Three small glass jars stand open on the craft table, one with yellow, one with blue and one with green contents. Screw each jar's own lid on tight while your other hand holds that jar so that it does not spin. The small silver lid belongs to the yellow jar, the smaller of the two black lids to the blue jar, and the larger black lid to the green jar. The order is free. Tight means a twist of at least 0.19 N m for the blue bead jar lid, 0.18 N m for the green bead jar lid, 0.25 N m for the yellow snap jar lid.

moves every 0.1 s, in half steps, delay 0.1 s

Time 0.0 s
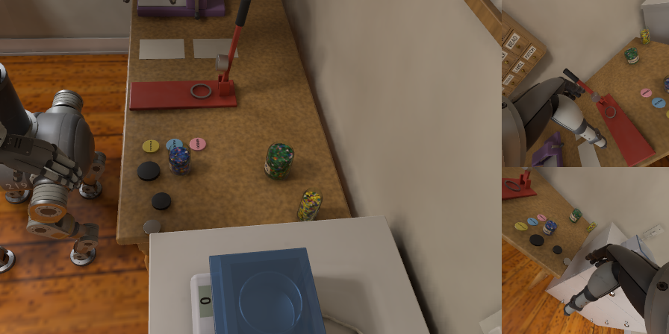C552 R423651357500600500599500513080t513490603i518589604m503590605r489590602l476588586e337562360 L455626461500600500401500487081t513510603i518411604m503410605r489410602l476412586e433580538

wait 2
Ri501500500r500491501l500498501
Rm501500500r500464495l502480506
Ri502500500m502500500r502447473l505455497
Rr502458456l506449473
Rr502481463l503469461
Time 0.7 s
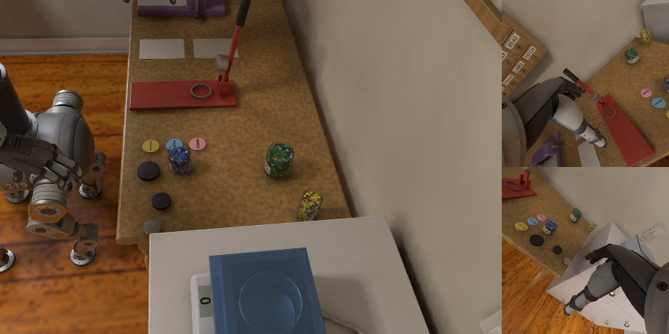C552 R423651357500600500599500513080t513490603i519589604m505590605r490542586l480552589e337562360 L455626461500600500401500487081t513510603i518411604m503410605r489410602l476412586e433580538

Rl502491469
R500500500l500500489
Ri500499501r500501496l501500496
R503502501500488500500t500503501i500494501m500496500r500501497l500500498 L503514494497500499500t500497501i500503501m500504500r500504500l500503502
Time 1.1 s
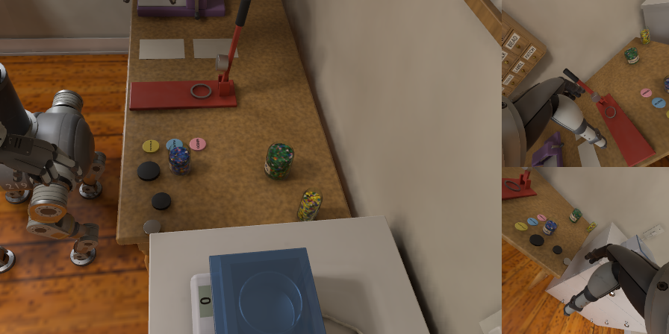C552 R423651357500600500599500513080t513489603i520589604m505590605r491533558l482532552e337562360 L455626461500600500401500487081t513510603i518411604m503410605r489410602l476412586e433580538

R507506505500466500500t500507501i500490501m500493500 L507534484495500499500t500496501i500505501m500505500r500505500
R517514509500440500500t500510501i500490500m500490500 L513562470480500498500t500495501m500505500r500505500l500503502
R527522515500414500500t500511500i500493499m500490500 L520588454460500495500t500495500i500505500m500505500r500505500l500504502
R538530522500396500500t500504500i500500499m500495500e560610436 L526604448446498494500t500495500i500505500m500505500r500505500l500504502e515604519
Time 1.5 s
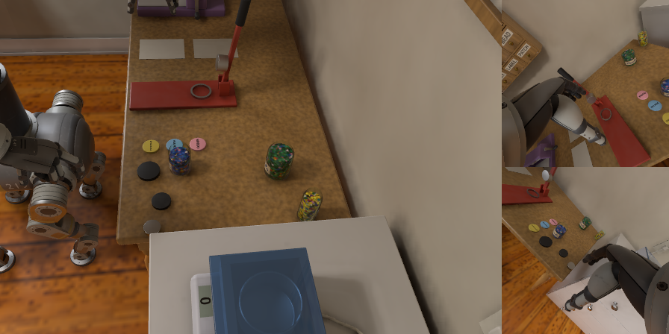C552 R425653358500600500590500543068t513498605i520577606m505581605r491534556l482533551e336580351 L457635456502599489401500487077t513505604i518416605m503416605r490415602l476415588e436591538

R547534526500390500500t500504500i500499500m500495500e595592441 L527606443438498492500t500494501i500503500m500502500e509620523
R548538528500392500500t500505500i500497500m500497500l500500499e618574453 L528606440434498490500t500481501i500509501m500505500e499636522
R549542529500392500500t500514500i500492500m500494499r500500498l501500498e632562465 L526608441434498490500t500496500i500502500m500501500e486650515
R553546532498392501500t500503500i500499500m500498500r500500499l501500500e640560479 L526608441434498490500t500504499i500498500e471656505
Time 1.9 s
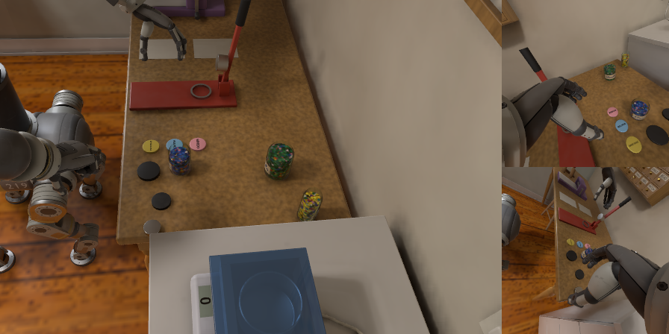C552 R435660364500600500532500595057t513505605i520574606m505575605r491534555l482533550e359597340 L463657443507585447401500486058t513493606i518424606m503421605r490420602l477419589e436619542

R556548533498392501500t500497500i500502500m500501500r500500501 L526608441437498490500e457660493
R556552533500390500500r500500501l500500501 L521600449446498490500e447648484
R557554534500390500500 L518584459456496491500e441630478
R558560536500392500500 L511556475469496495500t500501500e445598481
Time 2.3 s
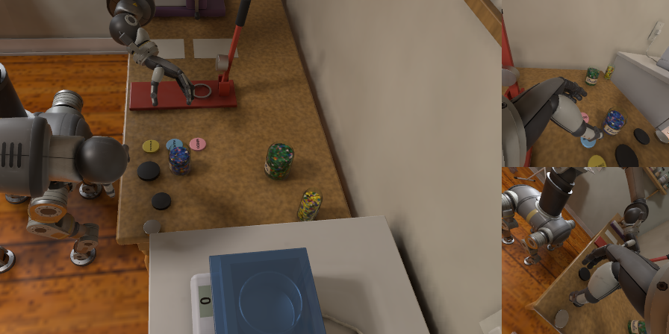C552 R447671371500600500453500589056t513505605i520574606m505574605r492534556l482533550e390611342 L468678430513555417401500485067t513500605i518420606m503420605r490420602l477419589e426649539

R560566537500394500500 L505530488485498497500e462560490
R558572536500406500500 L503510498e480528498
R553576532500428500500 Le493510500
R538566522499456498500
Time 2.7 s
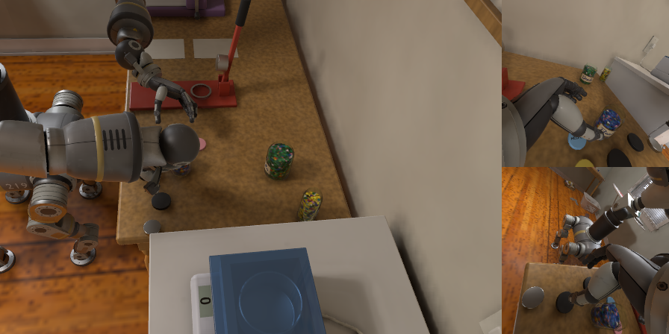C552 R459685378500600501406499535057t513505605i520574605m505575605r492534556l482532550e414622354 L469684427515546412401500484068t513501605i518420606m503420605r490420602l477419589e421657538

R521544513499480498500 L500500500
R507522505
hold
R500502500
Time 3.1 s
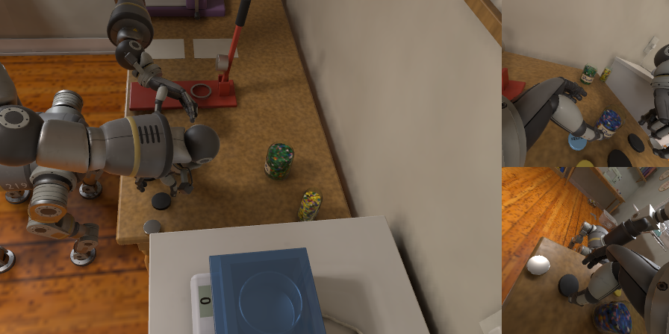C552 R463694381500600500402500522057t513505605i520574605m505575605r492534556l482532550e418625357 L469684427515546412401500483068t513501605i518420606m503420605r490420602l477419589e421657538

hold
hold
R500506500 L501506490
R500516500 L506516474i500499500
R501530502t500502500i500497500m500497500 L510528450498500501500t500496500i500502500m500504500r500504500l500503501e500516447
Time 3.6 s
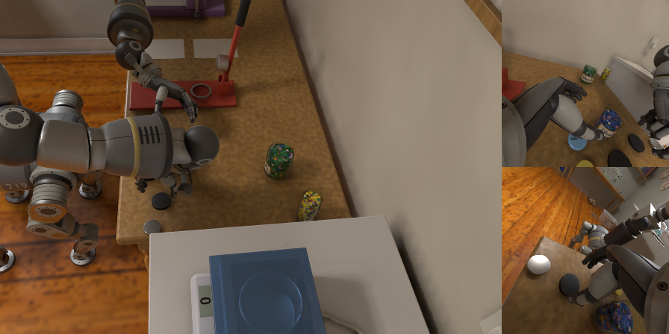C552 R463695381500600500402500522057t513505605i520574605m505575605r492534556l482532550e418626358 L469685426515546412401500483068t513501605i518420606m503420605r490420602l477419589e420658535

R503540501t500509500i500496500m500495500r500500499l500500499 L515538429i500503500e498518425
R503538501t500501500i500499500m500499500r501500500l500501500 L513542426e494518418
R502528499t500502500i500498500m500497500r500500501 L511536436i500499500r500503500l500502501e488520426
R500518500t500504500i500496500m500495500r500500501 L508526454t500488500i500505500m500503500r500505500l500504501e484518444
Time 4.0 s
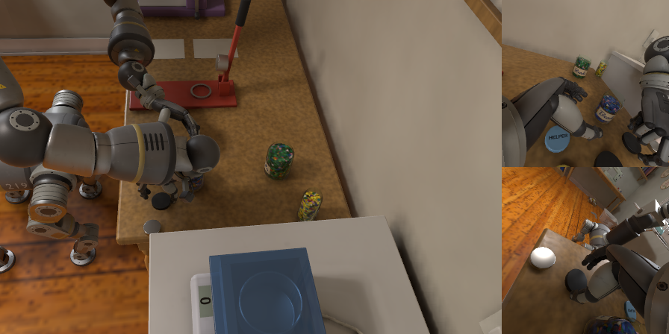C552 R464702381500600500402500522050t513509605i520572606m505572605r492534555l482533550e419629360 L472692412515545412401500484062t513497605i518423606m503424605r490423602l477422590e419662519

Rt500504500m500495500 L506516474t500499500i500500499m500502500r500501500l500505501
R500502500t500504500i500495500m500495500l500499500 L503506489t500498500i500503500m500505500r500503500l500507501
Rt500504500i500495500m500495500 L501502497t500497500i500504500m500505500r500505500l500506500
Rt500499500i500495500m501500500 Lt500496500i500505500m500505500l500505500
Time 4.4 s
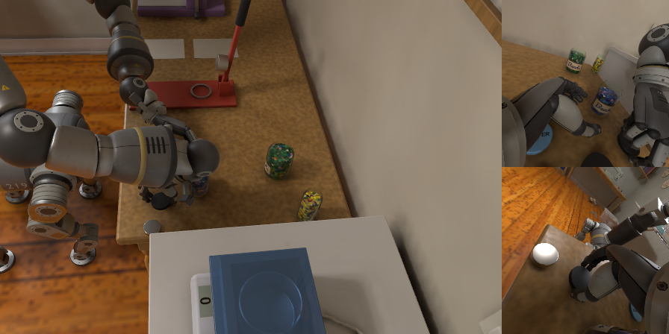C552 R464704381500600500402500522042t513512605i520566606m505566605r492534556l482533550e420630360 L473695407515545412401500483054t513493605i518425605m504428605r490427602l477429592e418664514

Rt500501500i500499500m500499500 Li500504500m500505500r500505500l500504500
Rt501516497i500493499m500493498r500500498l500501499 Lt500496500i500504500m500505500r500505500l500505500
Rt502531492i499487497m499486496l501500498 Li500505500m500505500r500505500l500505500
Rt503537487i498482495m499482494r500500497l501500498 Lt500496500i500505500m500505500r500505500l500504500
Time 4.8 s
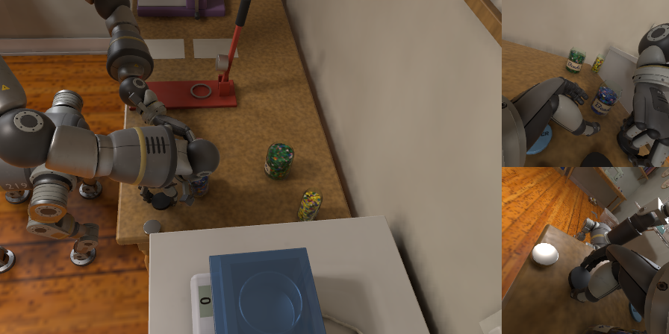C552 R464704381500600500402500522039t513513604i520564605m505565605r492534555l482533550e420630360 L473696407515545412401500483043t513488605i518431605m504434605r490434602l477436592e418664514

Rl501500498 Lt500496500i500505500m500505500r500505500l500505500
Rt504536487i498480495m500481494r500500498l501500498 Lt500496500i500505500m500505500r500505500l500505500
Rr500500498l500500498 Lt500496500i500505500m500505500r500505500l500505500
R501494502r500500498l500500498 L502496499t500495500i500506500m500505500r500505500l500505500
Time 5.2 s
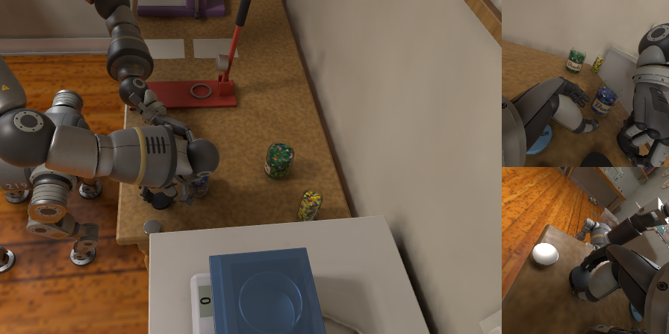C552 R464704381500600500402500522037t512515604i520564605m505564605r492534552l483533547e420630360 L473695407515545412401500483032t513483605i517437605m504440605r490440602l477442592e418664514

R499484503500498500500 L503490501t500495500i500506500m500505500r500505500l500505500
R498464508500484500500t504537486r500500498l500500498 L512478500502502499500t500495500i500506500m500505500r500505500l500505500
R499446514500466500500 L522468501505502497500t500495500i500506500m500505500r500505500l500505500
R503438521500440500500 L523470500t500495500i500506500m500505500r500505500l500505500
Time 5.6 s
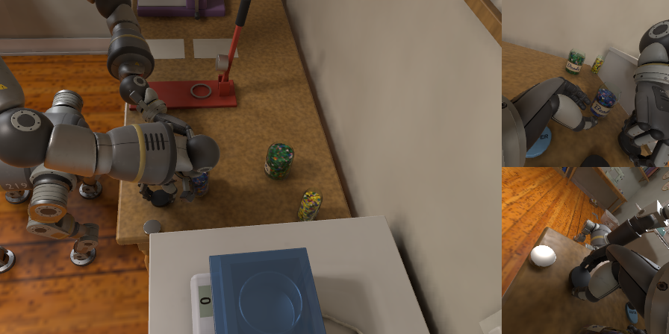C552 R464698382500600500401500514037t512515604i521564605m505564605r492534550l482533545e419627359 L475692407514546412401500484020t513478605i517445606m504447605r490447602l477448592e420661515

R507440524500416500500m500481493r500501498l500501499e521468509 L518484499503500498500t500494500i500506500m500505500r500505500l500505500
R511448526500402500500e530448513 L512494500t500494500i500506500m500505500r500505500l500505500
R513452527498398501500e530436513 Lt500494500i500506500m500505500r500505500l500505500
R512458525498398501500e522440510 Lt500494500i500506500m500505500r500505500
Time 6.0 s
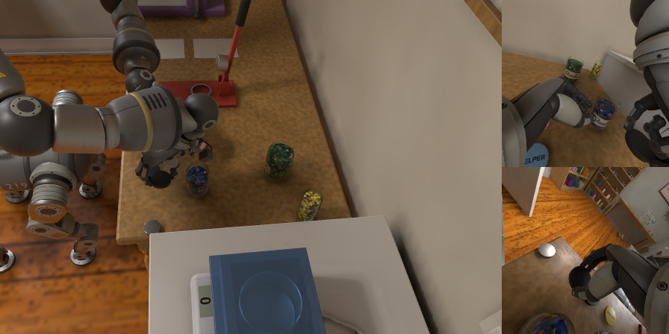C552 R465686387500600500412500453037t512515604i521564605m505564605r492534548l482534544e425617361 L478689407515548413401502484006t513471605i517452606m504453606r490453602l477454592e422659514

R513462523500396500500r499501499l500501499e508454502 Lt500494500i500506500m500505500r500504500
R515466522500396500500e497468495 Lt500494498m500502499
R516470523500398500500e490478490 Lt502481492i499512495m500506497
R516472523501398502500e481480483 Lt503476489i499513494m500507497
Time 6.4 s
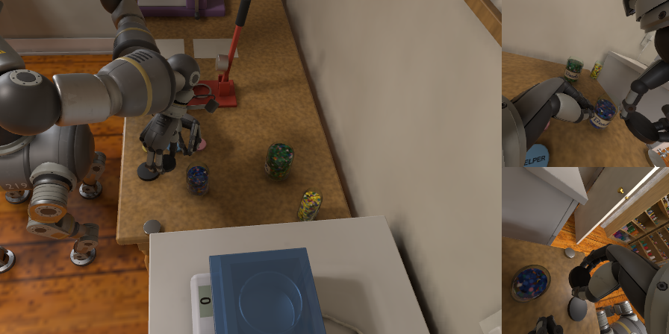C552 R468678392501600500469500405037t512515604i521564605m505564605r491535547l482535543e425609361 L478689407515548413401502484000t513465605i518458606m504458605r490457602l477457592e422659514

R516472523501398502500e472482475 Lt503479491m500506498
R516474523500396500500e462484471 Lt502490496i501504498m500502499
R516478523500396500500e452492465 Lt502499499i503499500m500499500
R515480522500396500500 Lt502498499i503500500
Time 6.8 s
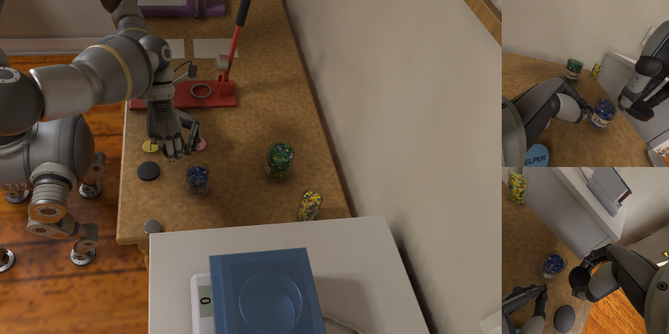C552 R472673397500600500544500410037t512515604i521564605m505564605r491535547l482535543e417606355 L478689407515548413401502484000t511464604i517458605m503459605r490458602l477457592e422658514

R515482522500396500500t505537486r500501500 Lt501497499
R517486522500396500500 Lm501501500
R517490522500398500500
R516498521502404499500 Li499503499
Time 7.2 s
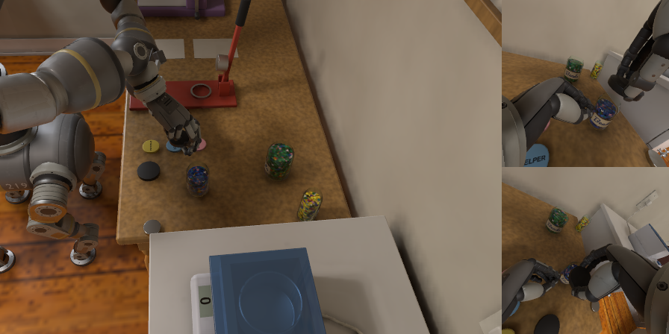C552 R475669402500600500594500465037t513515605i521564605m505564605r491536547l482535543e405607348 L478689407515548413401502484000t512464604i519457606m503458605r490458602l477457592e422658514

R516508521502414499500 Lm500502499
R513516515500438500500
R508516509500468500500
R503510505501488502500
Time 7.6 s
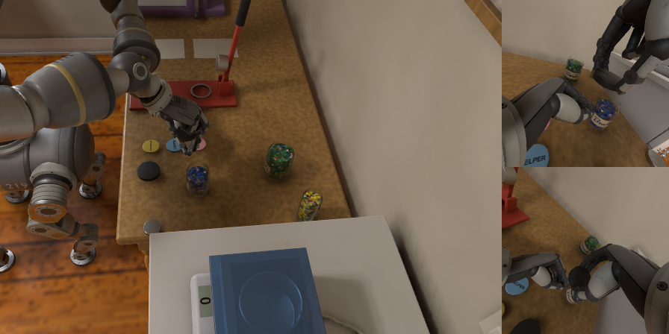C552 R478671406500600500598500519037t513515605i521564605m505564605r491536547l482535543e402607346 L478689407515548413401502484000t512464604i518457606m503458605r490458602l477457592e422658514

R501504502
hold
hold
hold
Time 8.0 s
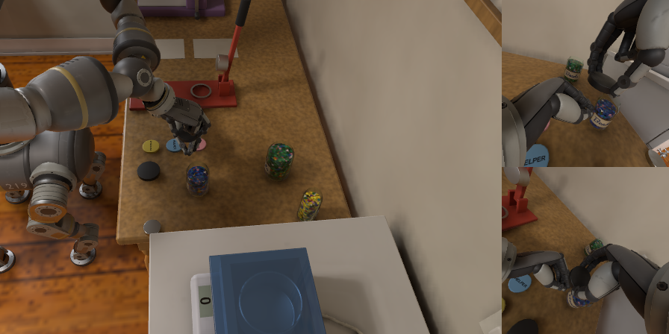C552 R478672406500600500598500521037t513515605i521564605m505564605r491536547l482535543e402607346 L478689407515548413401502484000t512464604i518457606m503458605r490458602l477457592e422658514

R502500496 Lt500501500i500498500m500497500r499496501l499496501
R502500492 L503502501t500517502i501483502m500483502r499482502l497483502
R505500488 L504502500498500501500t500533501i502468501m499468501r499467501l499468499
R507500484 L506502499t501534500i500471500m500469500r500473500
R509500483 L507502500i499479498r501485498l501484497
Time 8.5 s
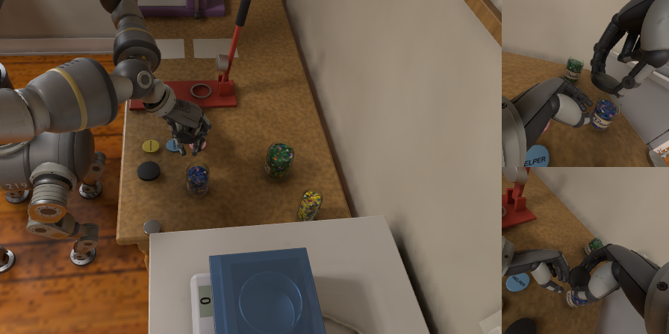C552 R479672405500600500598500521037t513515605i521564605m505564605r491536547l482535543e401608346 L479689407515547413401501484039t512486606i520434608m503435607r488433605l475433593e422659514

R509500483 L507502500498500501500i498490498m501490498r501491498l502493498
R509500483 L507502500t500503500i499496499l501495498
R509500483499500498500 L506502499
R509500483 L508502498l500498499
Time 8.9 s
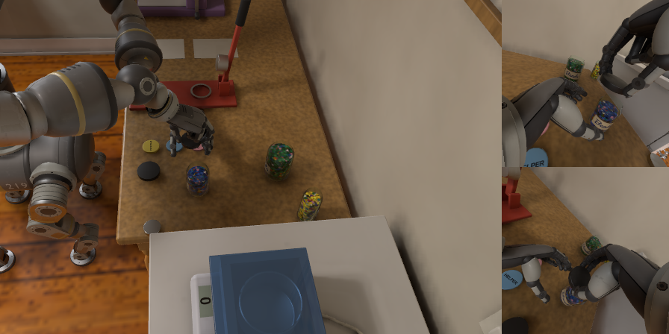C552 R481672401500600500598500521037t513515605i521564605m505564605r491536547l482535543e400608345 L480690407514546413401501484069t512502605i518420606m503421605r489421602l477421590e422659513

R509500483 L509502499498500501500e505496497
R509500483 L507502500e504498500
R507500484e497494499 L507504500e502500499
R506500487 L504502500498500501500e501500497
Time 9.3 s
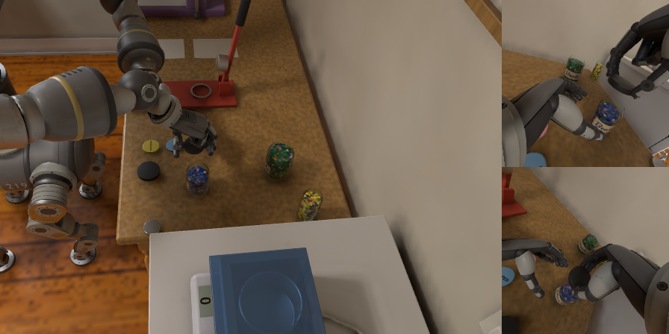C552 R483672397500600500598500521037t513515605i521564605m505564605r491536547l482535543e400607345 L482690407514546412401500484069t512501605i518420606m504420605r489420602l477421590e422658513

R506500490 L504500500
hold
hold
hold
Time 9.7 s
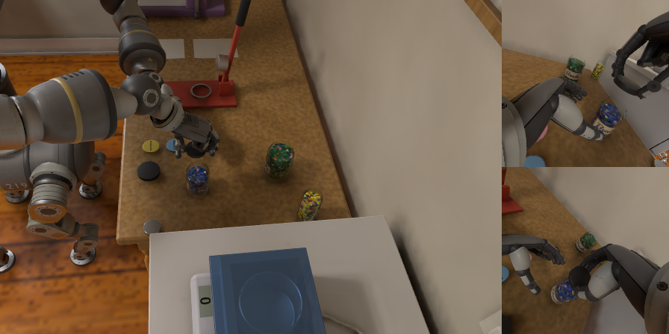C552 R484672396500600500598500521037t513515605i521564605m505564605r491536547l482535543e400607345 L483691407514545412401500484069t512501605i518420606m504420605r489420602l477421590e422658512

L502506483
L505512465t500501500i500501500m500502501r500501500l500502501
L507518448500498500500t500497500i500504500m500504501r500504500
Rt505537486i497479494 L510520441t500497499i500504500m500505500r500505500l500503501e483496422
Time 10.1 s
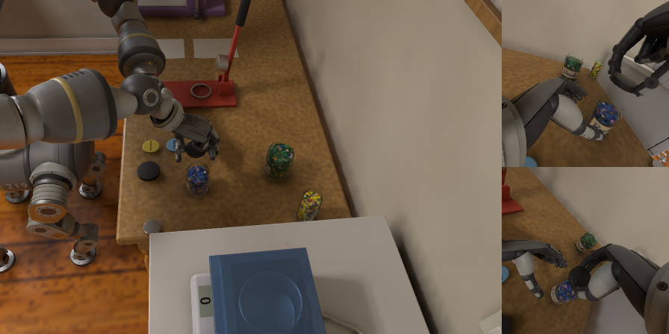C552 R484672396500600500598500521037t513515605i521564605m505564605r491536547l482535543e400607345 L483692402514545412401500484068t512502605i518421606m504421605r489421602l477422590e421659504

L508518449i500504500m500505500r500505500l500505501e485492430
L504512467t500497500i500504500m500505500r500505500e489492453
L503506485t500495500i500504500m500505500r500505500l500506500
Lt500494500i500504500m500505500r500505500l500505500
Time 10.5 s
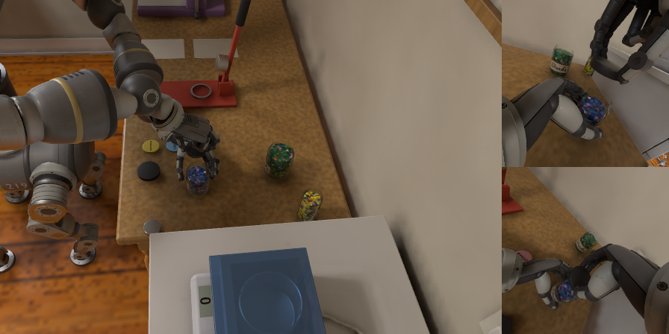C552 R484672396500600500598500521037t515514605i520564605m505564605r491536547l482535543e400607345 L485696393515545412401500484058t512497605i518427606m504428606r489427602l477427592e418657493

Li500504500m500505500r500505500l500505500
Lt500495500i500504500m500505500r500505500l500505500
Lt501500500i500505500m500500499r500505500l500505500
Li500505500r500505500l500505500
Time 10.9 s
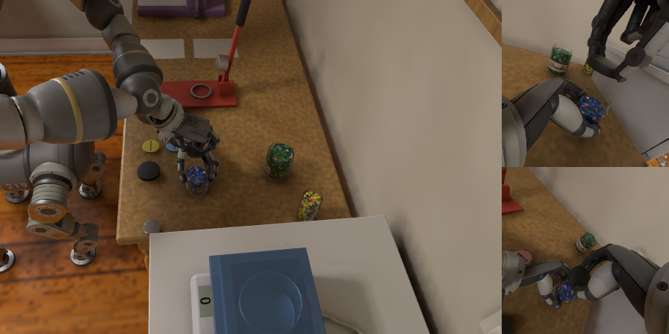C552 R484672396500600500598500521037t515514605i520564605m505564605r491536547l482535543e400607345 L485696392515545412401500484049t512493604i518431606m504432606r489433602l477434592e418657493

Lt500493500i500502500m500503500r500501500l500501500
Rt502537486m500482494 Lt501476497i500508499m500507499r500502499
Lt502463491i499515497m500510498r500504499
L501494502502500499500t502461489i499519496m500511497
